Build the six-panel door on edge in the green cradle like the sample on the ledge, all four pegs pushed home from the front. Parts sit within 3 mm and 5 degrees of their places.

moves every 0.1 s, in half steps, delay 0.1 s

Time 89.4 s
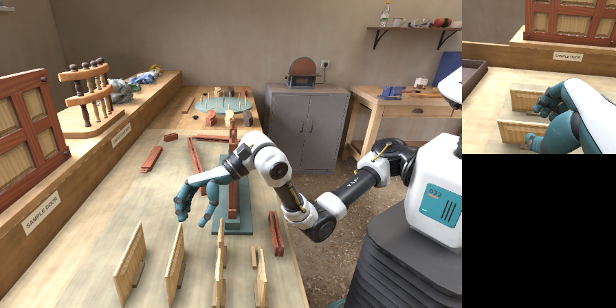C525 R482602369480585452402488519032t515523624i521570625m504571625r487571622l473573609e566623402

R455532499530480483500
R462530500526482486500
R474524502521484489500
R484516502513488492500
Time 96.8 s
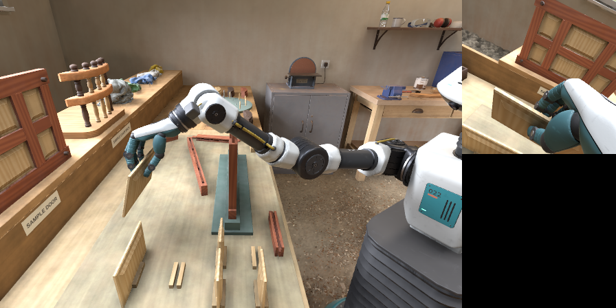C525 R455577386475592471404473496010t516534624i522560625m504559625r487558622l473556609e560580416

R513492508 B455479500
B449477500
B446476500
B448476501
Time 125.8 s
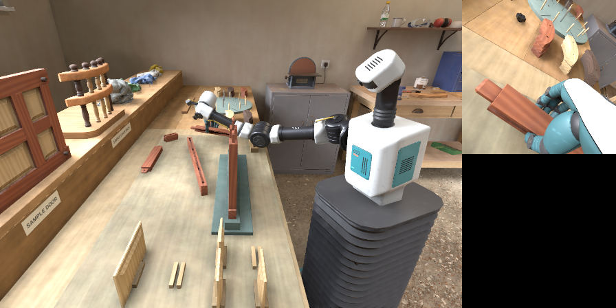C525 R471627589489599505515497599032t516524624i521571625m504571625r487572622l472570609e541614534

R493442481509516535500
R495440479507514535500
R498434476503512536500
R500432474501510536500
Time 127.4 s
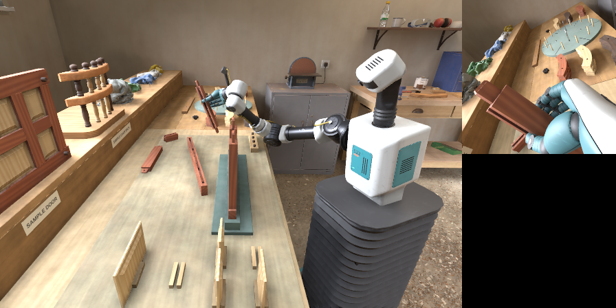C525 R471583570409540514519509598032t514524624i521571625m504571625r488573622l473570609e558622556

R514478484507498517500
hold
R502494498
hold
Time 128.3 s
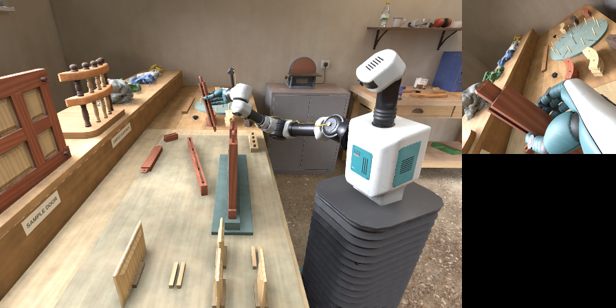C525 R473579568406530515518507598032t514524624i520571625m504571625r487573622l472569609e565618564

B469509541
B459511554
B451513563
B446514570
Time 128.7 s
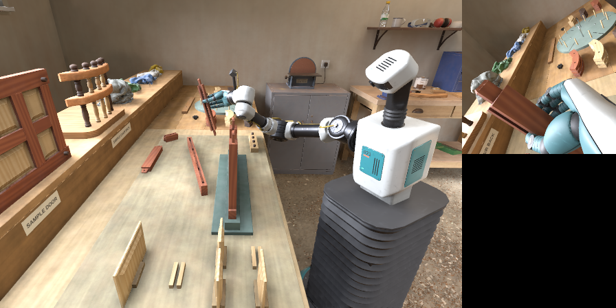C525 R476579547405530502505507600032t514524624i520571625m504571625r487573622l472569609e568617554

B448513568
B452512563
B460510554
B470508541
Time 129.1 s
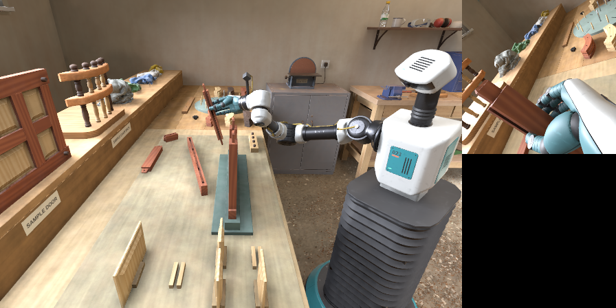C525 R484579521406530486488507599032t514524624i520571625m504571625r487573622l472569609e572618544

B483504523
hold
Rt501523493i501487497r500495499l499499500
hold
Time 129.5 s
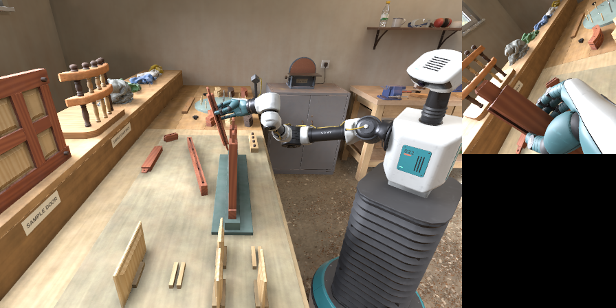C525 R489579509407530478480508598032t514524624i520571625m504571625r487573622l472569609e575618539

hold
hold
hold
hold
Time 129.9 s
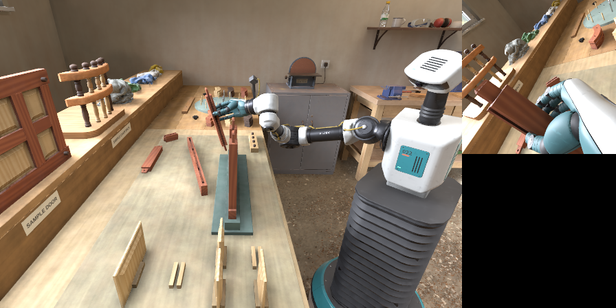C525 R488579509407530479480507598032t515524624i522571625m504571625r487573622l472569609e575618539

hold
R521496493503506508500
R541498488507514517500
R560500483508518525500
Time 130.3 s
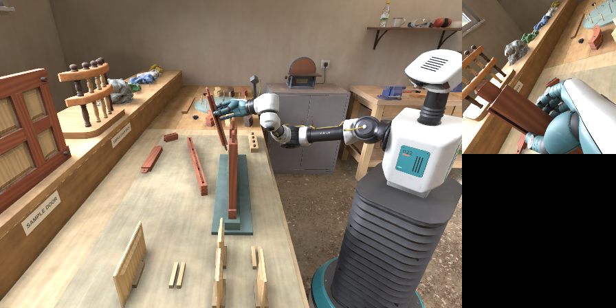C525 R489579509406528480481506598032t515524624i522571625m504571625r487573622l472569609e575619539

R568502480508520529500
R574504479506520529500
R569510476506518527500
R546512471505512519500
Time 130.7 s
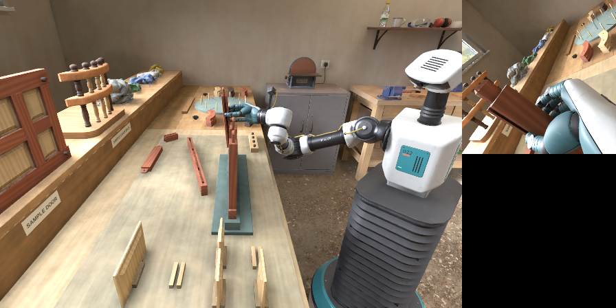C525 R502580506401511494494499600032t515524624i522571625m504571625r487573622l472569609e577632531

R526516470501506510500
R509510478501502504500
hold
Rt501523493m500494498l501499500
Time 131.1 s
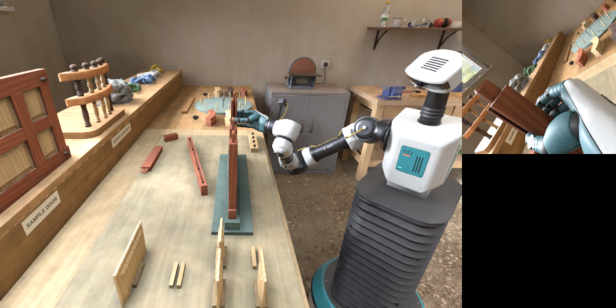C525 R508583501400502500500496600032t515524624i522571625m504571625r487573622l472569609e580643520

hold
hold
hold
hold
R502496498
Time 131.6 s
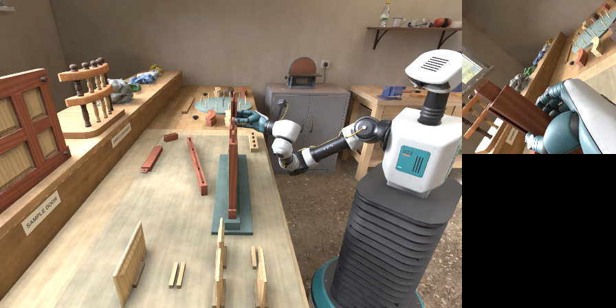C525 R508583501400502500500496600032t515524624i522571625m504571625r487573622l472569609e580643520

hold
hold
hold
R504494501498502500500
R502492502496502499500
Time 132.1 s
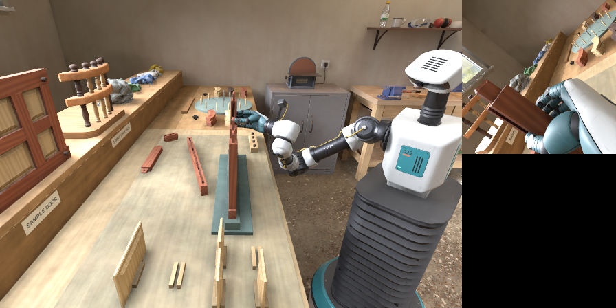C525 R508583500400502500500496600032t515524624i522571625m504571625r487573622l472569609e580644519

R502490498494502499500
R503492491
R504496487
R504498487
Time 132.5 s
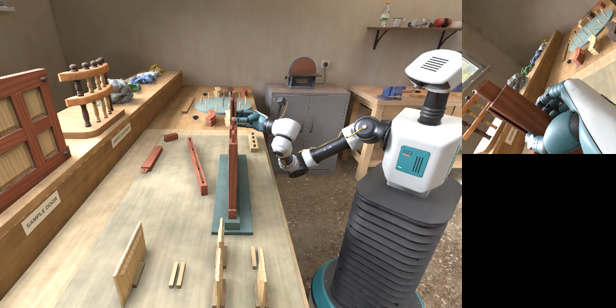C525 R508582500400503501501499600032t515524624i522571625m504571625r487573622l472569609e580644514

R504498487
R504498487
R503502491
R503506495
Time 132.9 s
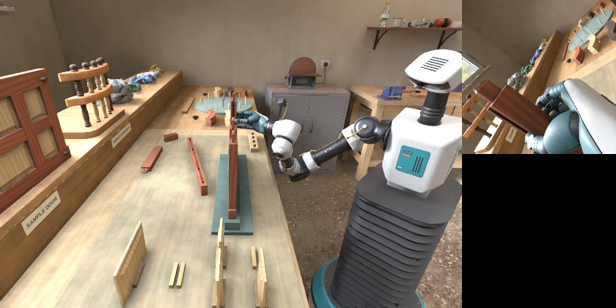C525 R508583498400503501501499600032t515524624i522571625m504571625r487573622l472569609e580646510

R502508500
R504506501
R504506501
R504508499
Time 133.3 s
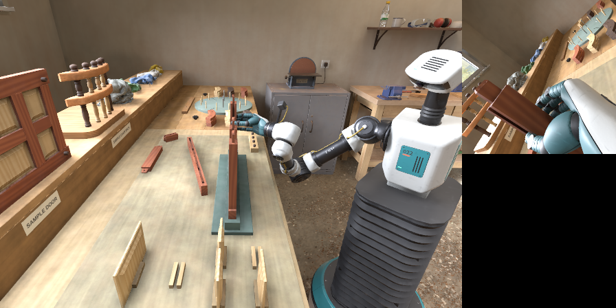C525 R508585497400503501501499600032t515524624i522571625m504571625r487573622l472569609e581647511

R502508498
R502508498
R504508499
R504508499
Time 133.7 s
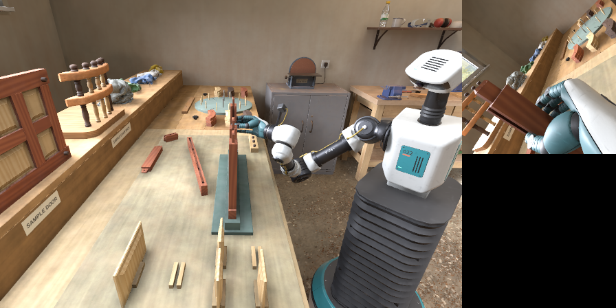C525 R508587497400503501501499600032t515524624i522571625m504571625r487573622l472569609e582648512

R504508499
R502508500
R504508499
R504506499
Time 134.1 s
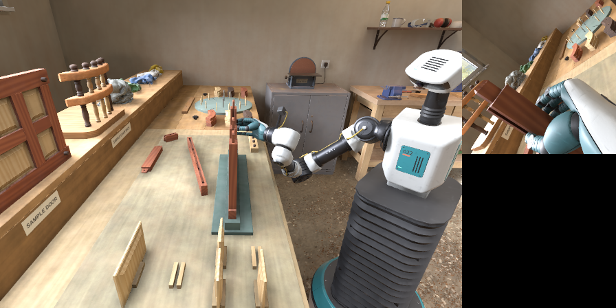C525 R508590497400503501501499600032t515524624i522571625m504571625r487573622l472569609e584649514

hold
hold
R502498500
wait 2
Rt500512497i499494499m500497499r500497499
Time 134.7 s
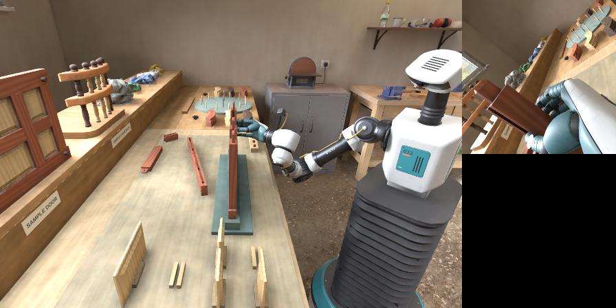C525 R508591497400503501501499600033t515523624i521571625m504572625r487573622l472568609e584649515

Rt499500500i499500500m500499500r500500501
Rt500498500i500502500m500502500r500502500l500502500
Rt500496500i501504500m500505500r500504500l500505500
Rt500492500i501508500m500509500r500506499l499510501
Rt500491500i500508500r500506499l500512500
Rt500494500i499504500m500503500r500503500
Rt500498500
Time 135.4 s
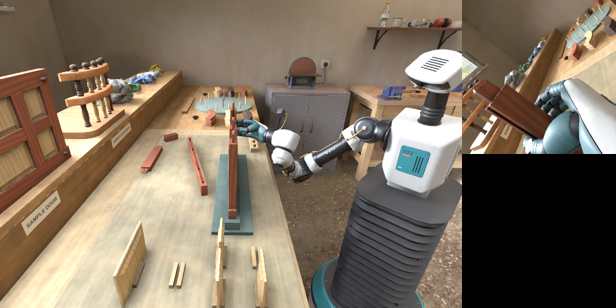C525 R508592497400503501501499600048t515516624i522579625m504580625r487579622l472578610e584649515

R518496499
R542496500
R555484492505498503500t500506500i500495500m500495500r500495500l500495500
R549464477512494512500
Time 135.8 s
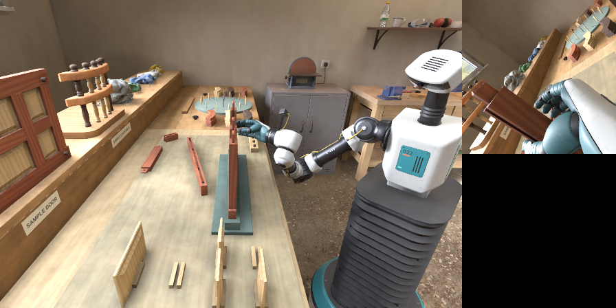C525 R513591497400503501501499600050t515514624i521579625m504579625r487580622l472582609e586651515

R535446460517490520500i500495500m500495500r500494500l500495500
R523434450522486523500t500504500i500495500m500495500r500495500l500495500
R512426442526482524500t500504500i500496500m500496500
R503422437528482522500t500499500i500499500m501500500
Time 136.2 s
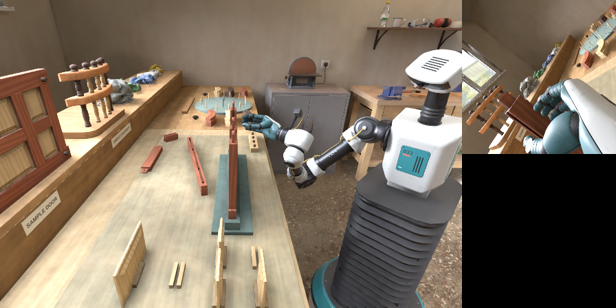C525 R519582490400492494495488599039t515520624i521574625m504574625r487573622l472576609e587654508

R492420430529480518500t500506499i500496499m500498499
R483420426528480512500t500502500i500499500m500499500
R474424423527480508500t500509498i500495499m500497499
R470428420529482504500t501516496i500492498m500495499
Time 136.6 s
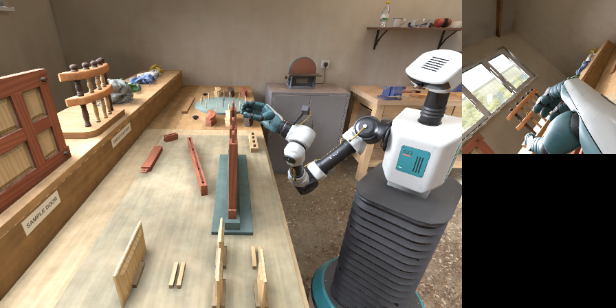C525 R517566476404483479485467593031t515524624i521570625m504571625r487571622l472573609e585652495

R466438418530482496500t500498500i500501500m500500501
R461446415531484489500i500504501
R461460415530486485500m500503501
R461470413532488481500m500501500
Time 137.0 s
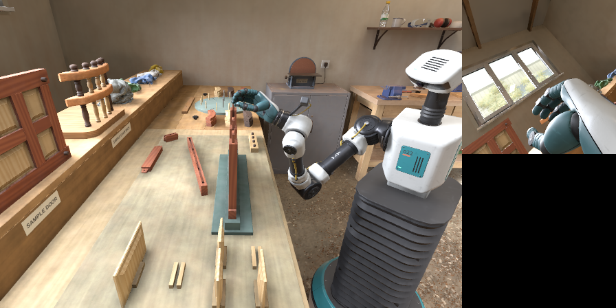C525 R509554458407491464473450582026t516528623i521568625m504569625r487571622l472573609e582644477

R462480419531490479500
R464486420531490477500
R468492424529490475500
R471496426529492475500
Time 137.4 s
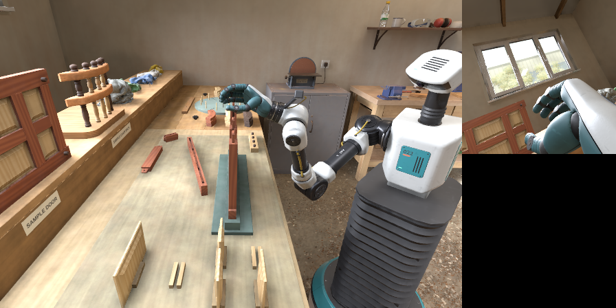C525 R500551438411516457458437565032t515523624i521570625m504571625r487571622l472573609e582630458

R473500427529492475500
R477504429529490475500
R482506432529488475500
R484510434529490475500
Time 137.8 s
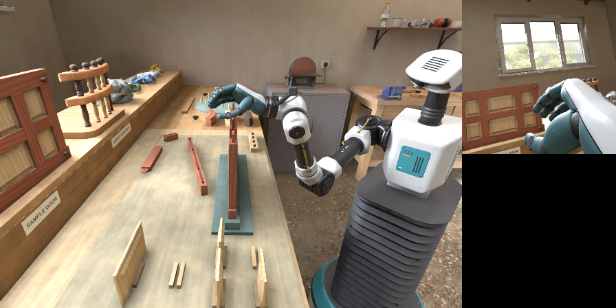C525 R494552423418540458443434549032t515523624i521570625m504571625r487571622l472573609e583618449

R486516435529490475500
R491522439527488476500
R496526444526488474500
R500530445524488474500
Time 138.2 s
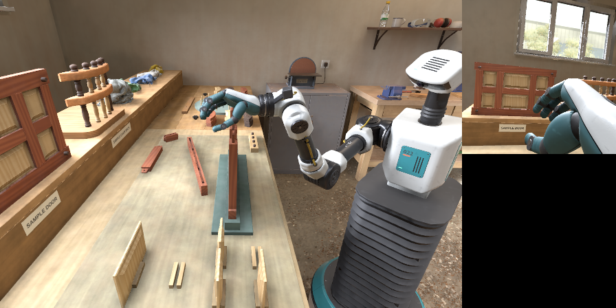C525 R492557412429559461430437532032t515523624i521570625m504571625r487571622l472573609e583610445

R502534445524488474500
R502540447524488474500
R504544449524488474500
R509550450522486472500
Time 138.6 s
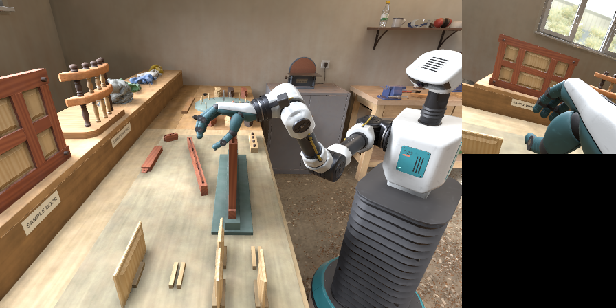C525 R492567399447579470415449513032t515523624i521570625m504571625r487571622l472573609e585598441

R511562454520486471500
R512574460516488469500
R513588466509490466500
R516594473501494465500
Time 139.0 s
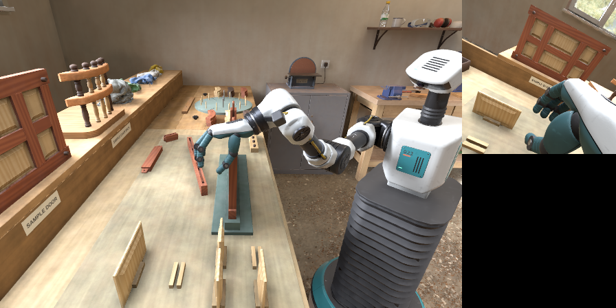C525 R494582390468592477405467499032t515523624i521570625m504571625r487571622l472573609e586592440

R517602479497498466500
R518602483495500466500
R516588487494502471500
R515568494495502479500
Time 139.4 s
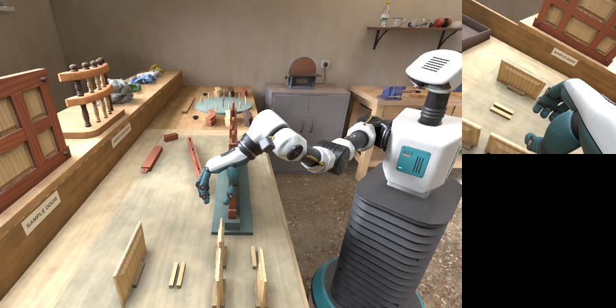C525 R498604386492597475400492498032t515523624i521570625m504571625r487571622l472573609e586595440

R512542498496502486500
hold
R504500501
hold
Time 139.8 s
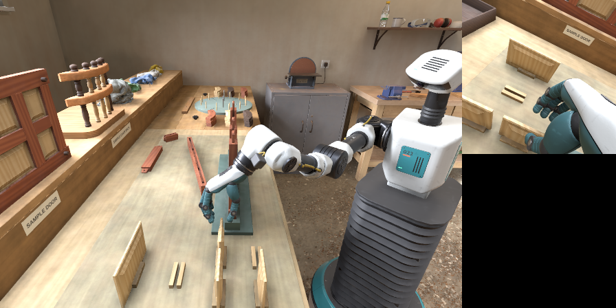C525 R499612385500596473400500499032t515523624i521570625m504571625r487571622l472573609e585597441

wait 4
R505494503
hold
R504496501
hold
hold
